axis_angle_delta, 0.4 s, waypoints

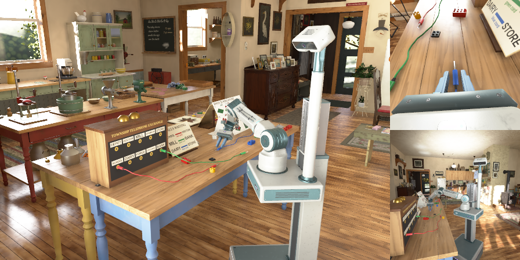R 284 -524 27, 47 58 -66, 78 -63 0, 28. Base. Camera 520 1578 746, -3 -96 -27, -100 3 -1

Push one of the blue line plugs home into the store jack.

position: 0.1 0.0 -1.3; rotation: 0.04 0.64 -0.77 0.2; gripper: 2.7
base: 0.0 0.0 0.0
